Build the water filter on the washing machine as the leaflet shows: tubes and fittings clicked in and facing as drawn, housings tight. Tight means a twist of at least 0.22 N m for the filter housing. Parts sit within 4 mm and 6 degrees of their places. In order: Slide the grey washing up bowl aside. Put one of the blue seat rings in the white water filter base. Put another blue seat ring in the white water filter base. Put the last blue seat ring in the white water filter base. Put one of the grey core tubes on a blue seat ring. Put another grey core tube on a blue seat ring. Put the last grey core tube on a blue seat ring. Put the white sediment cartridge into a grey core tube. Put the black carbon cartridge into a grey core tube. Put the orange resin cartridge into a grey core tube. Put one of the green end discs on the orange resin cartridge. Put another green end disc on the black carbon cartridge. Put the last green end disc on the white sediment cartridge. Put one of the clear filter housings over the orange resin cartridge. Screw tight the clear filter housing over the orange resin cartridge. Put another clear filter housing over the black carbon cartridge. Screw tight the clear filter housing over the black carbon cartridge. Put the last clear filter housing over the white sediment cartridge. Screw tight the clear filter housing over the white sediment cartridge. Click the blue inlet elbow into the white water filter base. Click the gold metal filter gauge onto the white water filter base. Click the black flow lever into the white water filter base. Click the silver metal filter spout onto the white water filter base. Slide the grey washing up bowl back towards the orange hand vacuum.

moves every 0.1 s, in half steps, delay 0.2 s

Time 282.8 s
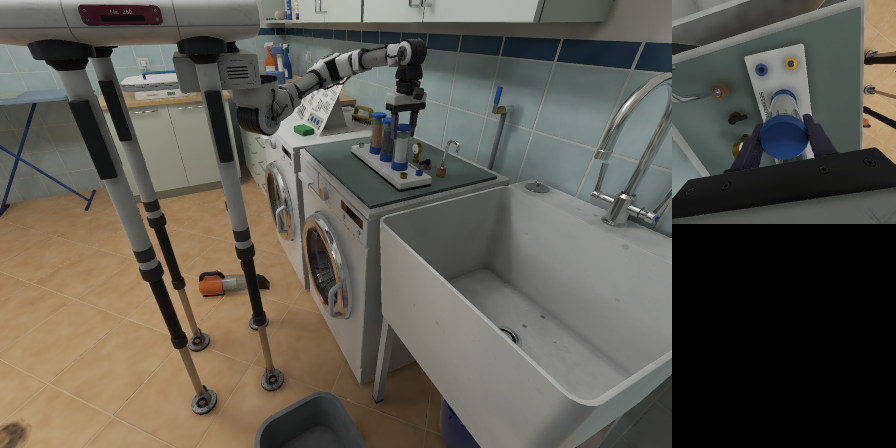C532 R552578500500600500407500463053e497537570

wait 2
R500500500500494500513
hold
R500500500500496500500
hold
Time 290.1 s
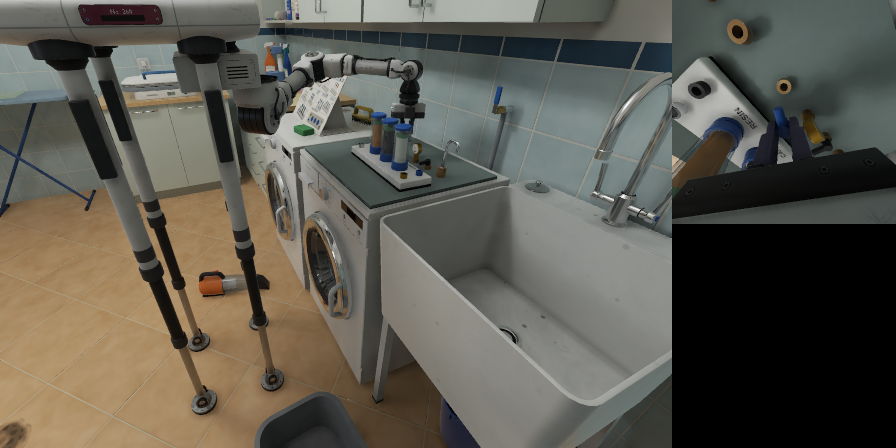C532 R563593538499600491599500485017e482536580

R504490436503570499500e541504477
R506492436500570500500e541506475
R508492439500570500500e542506473
R508492443501570498500e540506472
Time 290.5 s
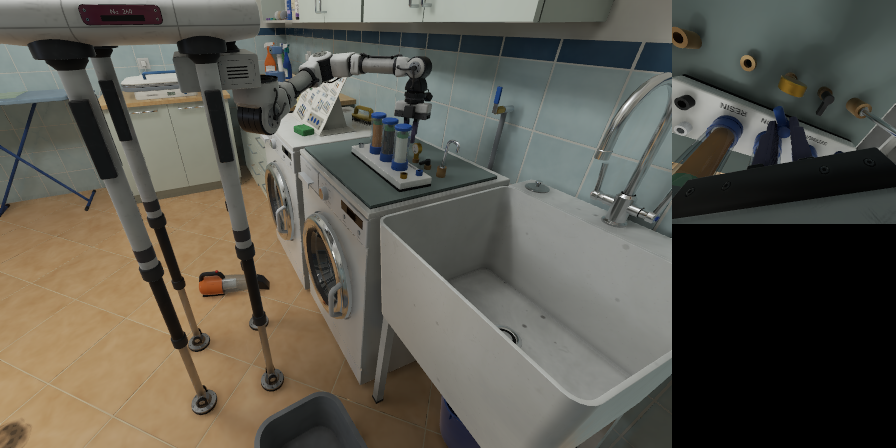C532 R564590524495600495577500437017e491537574

R507492447501570498500e535506474
R507494451501570498500e530506477
R506496455501570498500e530508477
R505496457501570498500e527510478
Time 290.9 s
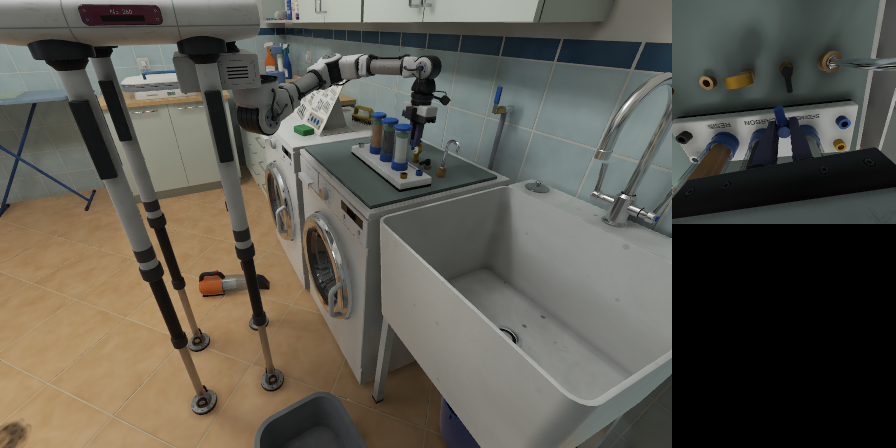C532 R565589511494600498534500406017e499538569

R503496458499570497500e525508479
R502498460499570497500e522508480
R502500460499570497500e522510480
R503504458499570497500e522514480
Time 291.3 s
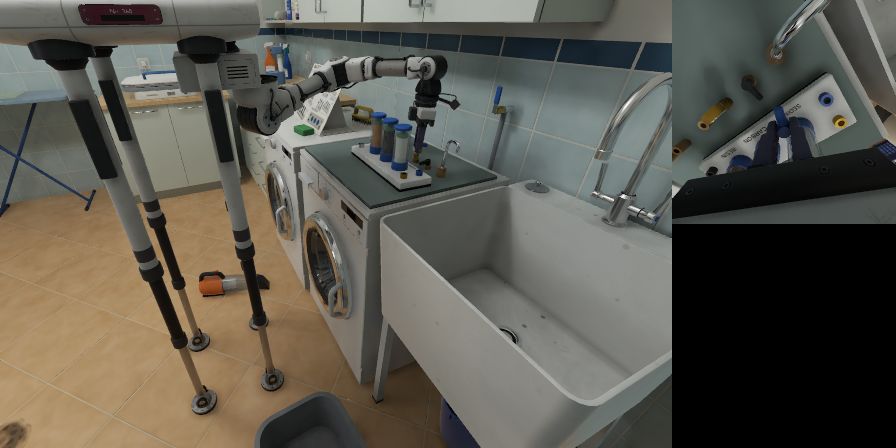C532 R566588502496600501481500402017e505540564

R503506458499570497500e523514479
R501510456498568499500e523514477
R501512458498564499500e520514480
R501512462499556497500e517514483
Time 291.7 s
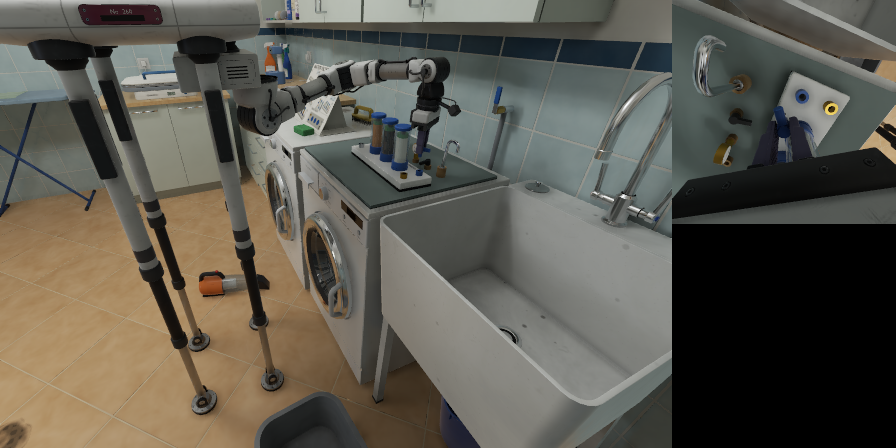C532 R567589493498600502434500425017e510543559

R500512466496546499500e514512486
R500512472498534499500
R501514481498524499500
R500512489498516499500
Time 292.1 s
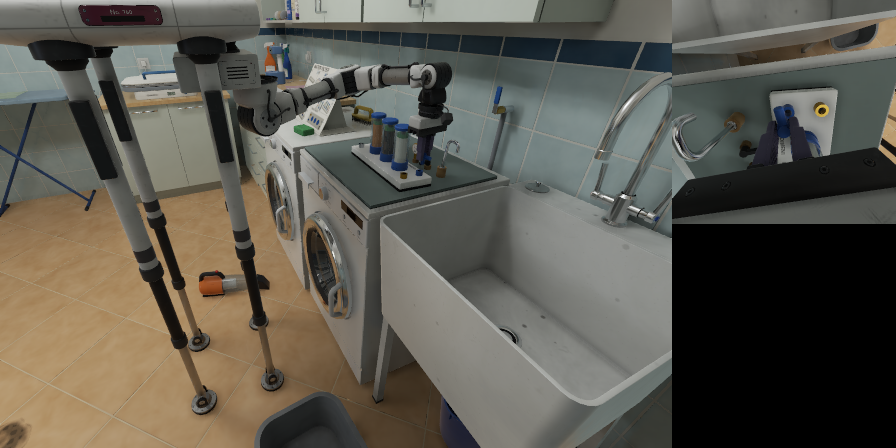C532 R567592485500600501410500456017e513545556

R500506496
hold
hold
hold
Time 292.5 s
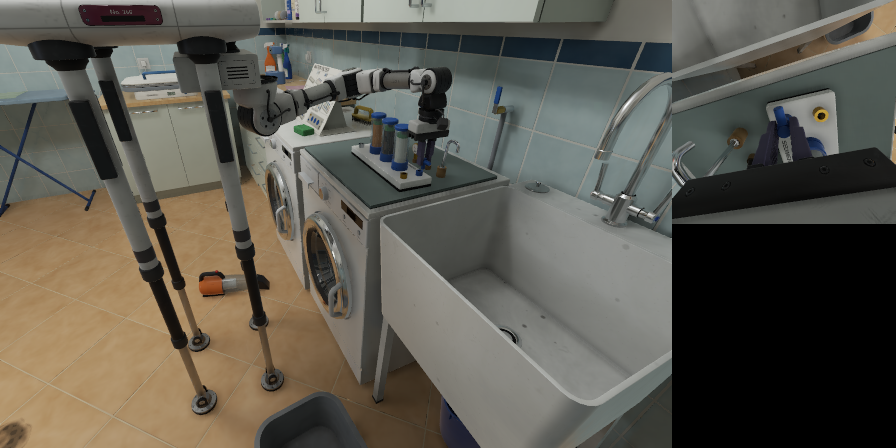C532 R567593482500600500406500465017e514547555

hold
R499500504
R497500508
R495502509500498500500
R495504509
R495504509
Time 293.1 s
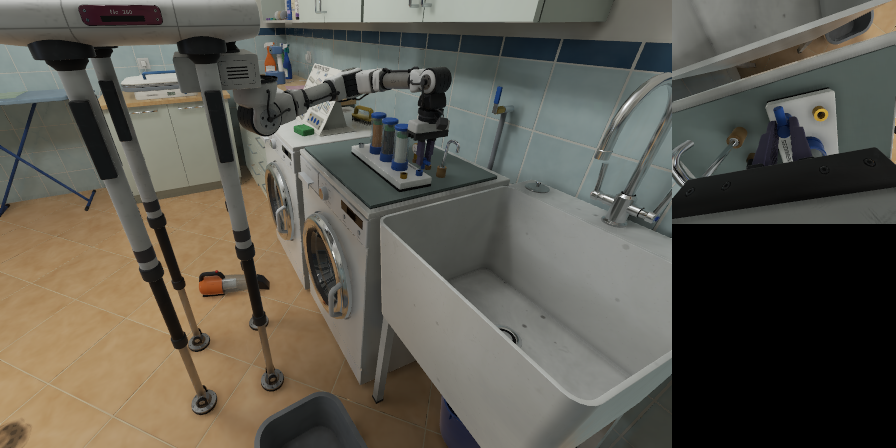C532 R566594484500600500406500465017e513547556

R495504507
R498506506500498500500
R499508504
R499510502
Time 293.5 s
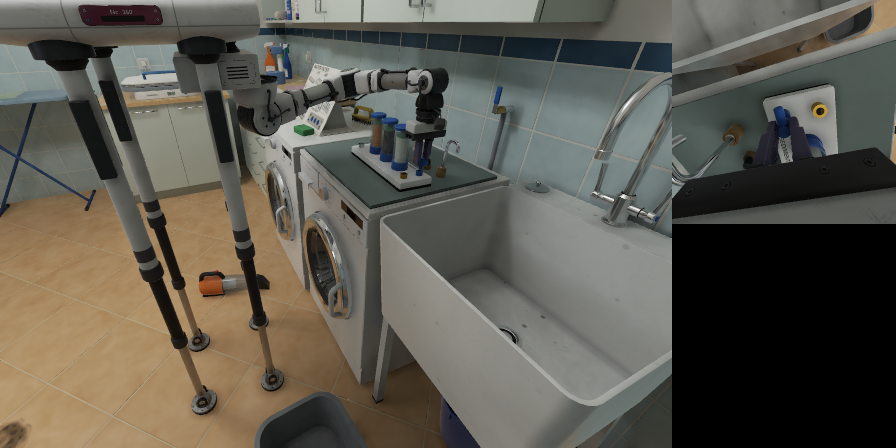C532 R565594485500600500407500464017e512548558

R499512502
R500512500
R500510500
R500510500
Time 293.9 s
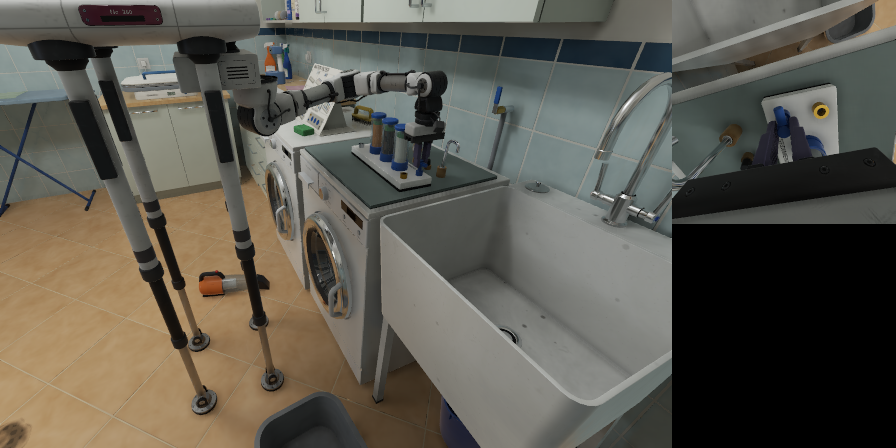C532 R565597486500600500407500463017e512549558

R500510500
R500512500
R500512500
R500512500
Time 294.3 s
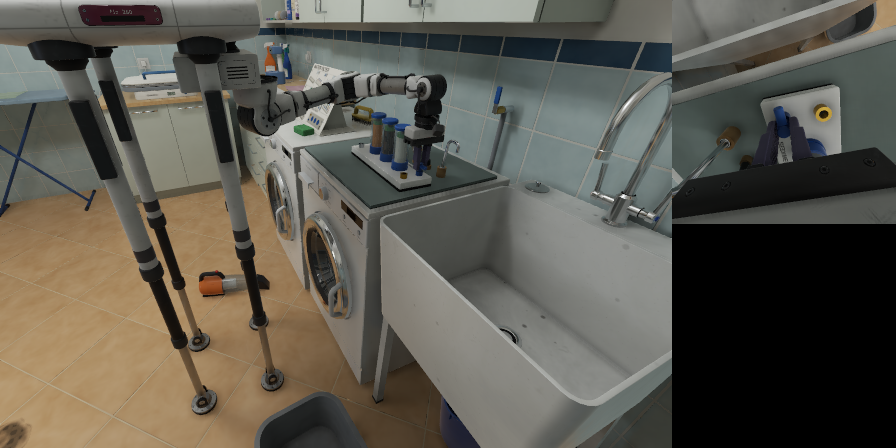C532 R565599486500600500407500463017e512550559

R500516500
R500520500
R500526500e499506502
R502502501
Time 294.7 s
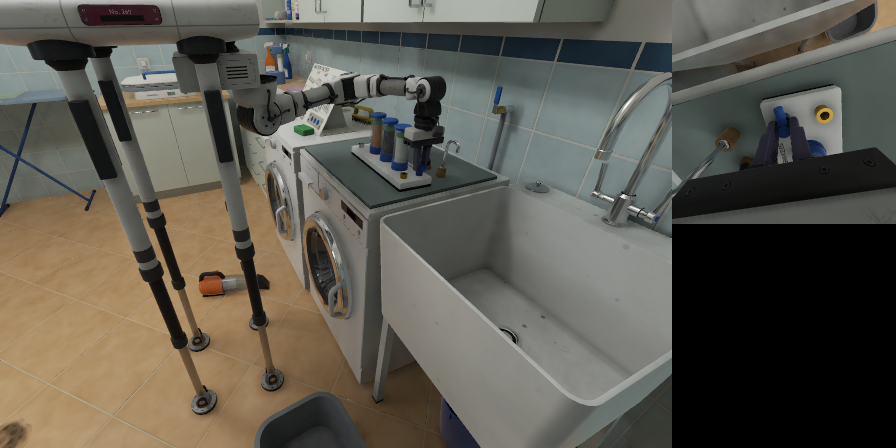C532 R565599486501600500407501463017e512551559

hold
R500500500
hold
hold
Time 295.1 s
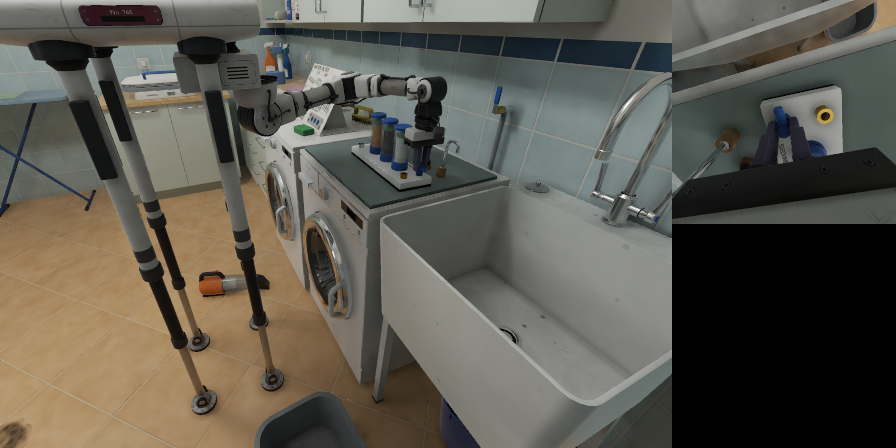C532 R565600485500600501407500463017e512550558

hold
R499498502
R499494502
hold
hold
R500500500500500500500
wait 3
R500500500
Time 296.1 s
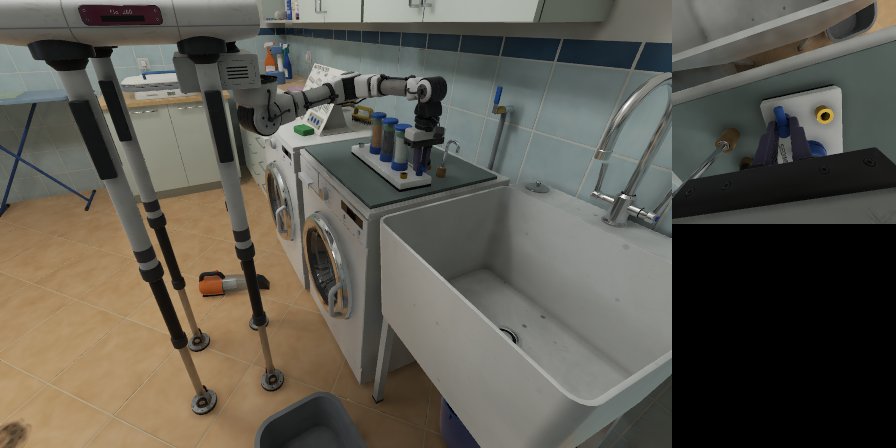C532 R565600485500600501407500463017e512550558

hold
hold
hold
R500500500500500500517
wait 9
R500496500
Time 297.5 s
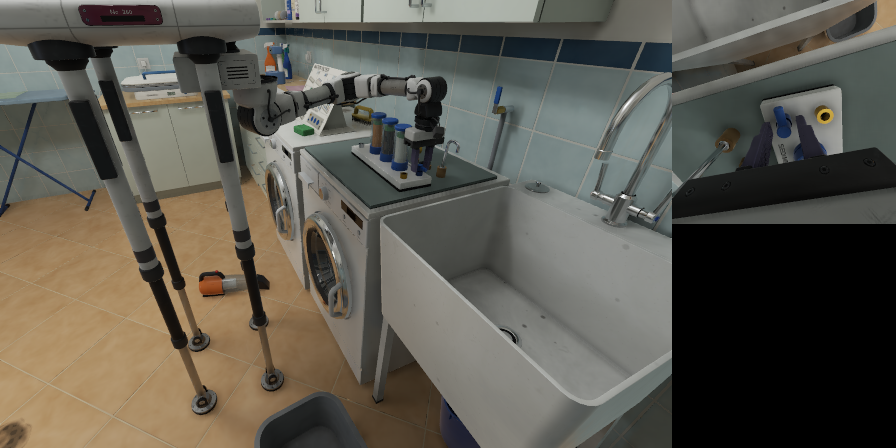C532 R565600485500600501407500463034e512550558

R500478500
R499462502500498500500
R502464507500488500500
R505476515500474500500
R507486522502458501500e492482505
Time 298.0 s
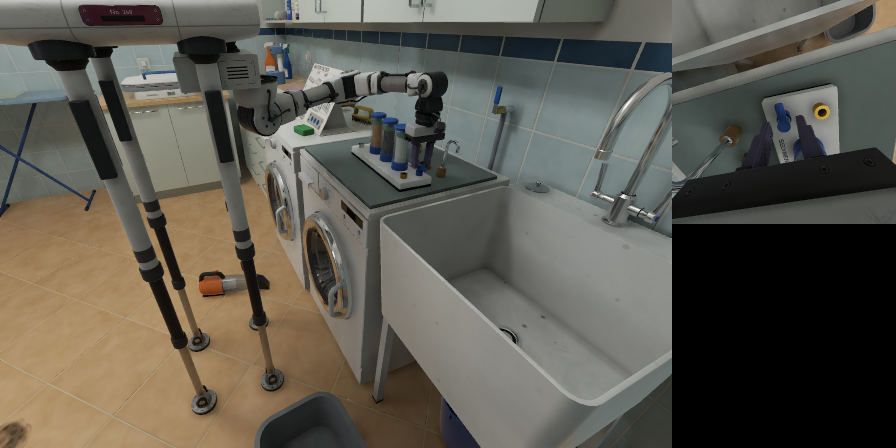C532 R565594486500600500408500462034e512548558

R509490527502446501500e492482505
R511492529502438501500e491486507
R511494534501432503500e487488512
R511494534499430502500e487488512
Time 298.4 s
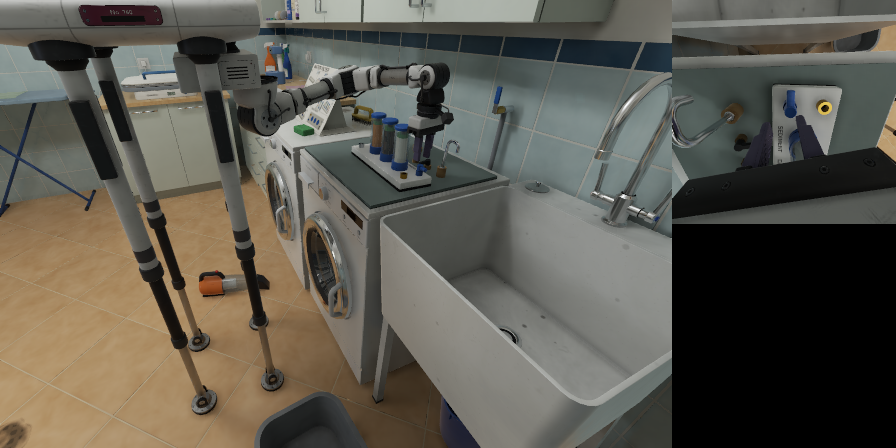C532 R567591491499600501426500433034e510544560

R511494534500430500500e488488510
R509496533502430501500e485486512
R508496535500430500500
R508494535500430500500
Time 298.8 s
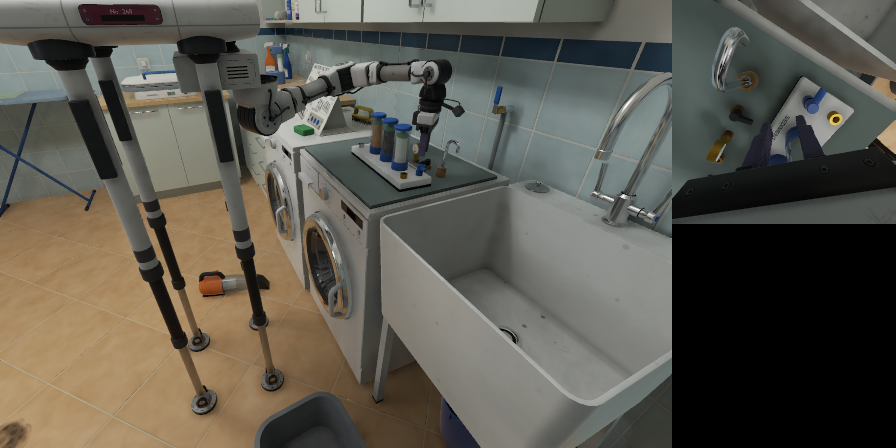C532 R569590498498600500470500405034e507542562

R507496534500430500500
R507498534501430498500e483486513
R507498534501430498500e483482511
R506496536500430500500e483484511
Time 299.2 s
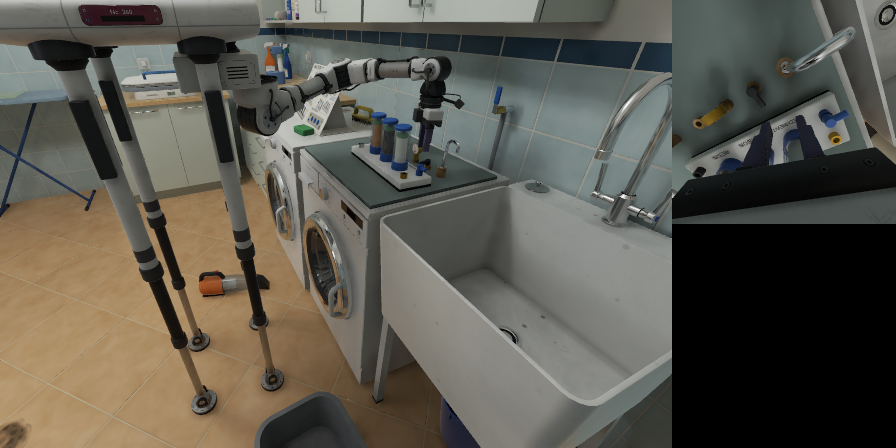C532 R571589506498600499523500403034e503540565

R504498536500430500500e483488513
R503500537503430499500e481486512
R503500537503430499500e481488512
R503498537500430500500e481488512
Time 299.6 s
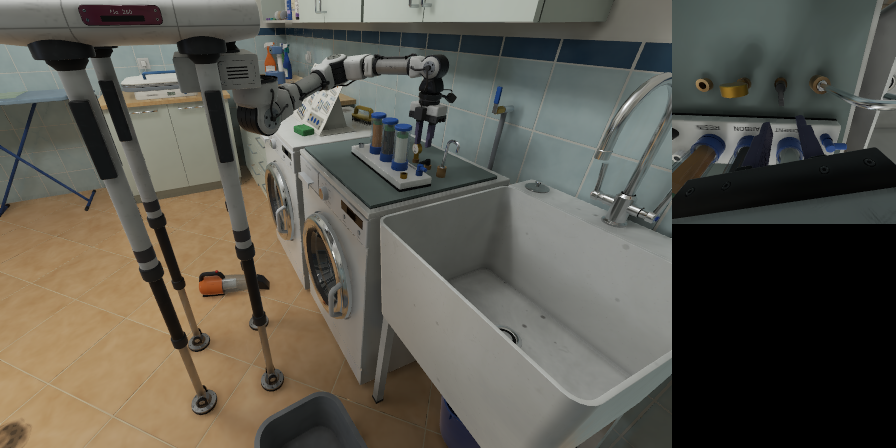C532 R572589514499600498570500428034e499536568

R503500539500430500500e481486510
R501500539503430499500
R501500537503432499500
R502500535502436501500
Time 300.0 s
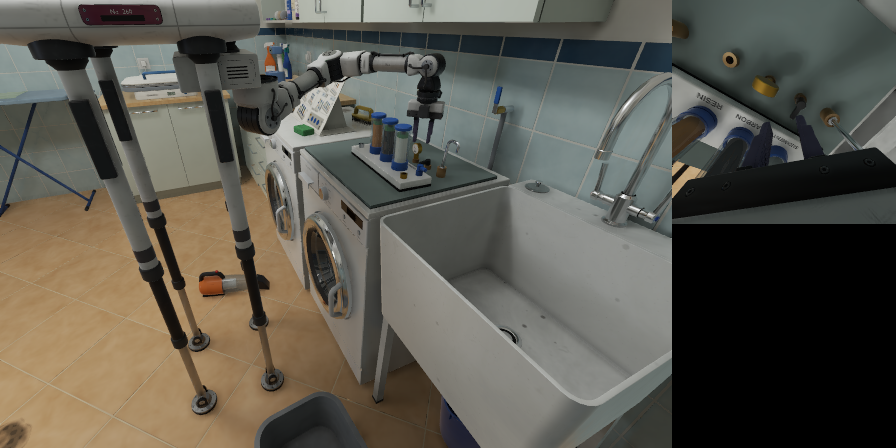C532 R573589522500600499596500474034e495534570

R503502533500440500500e488486504
R502502529500450500500
R501500522502460501500
R500504517502470501500
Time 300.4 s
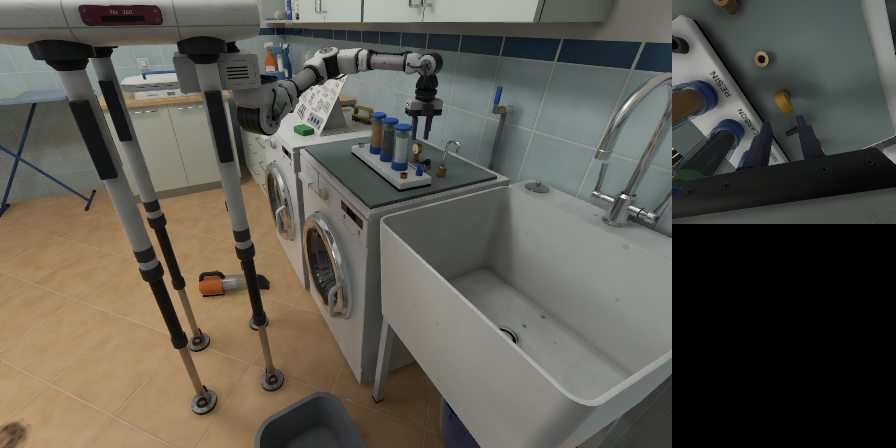C532 R573589530500600499598500521034e492531572

R500504511500478500500
R500502506
hold
hold
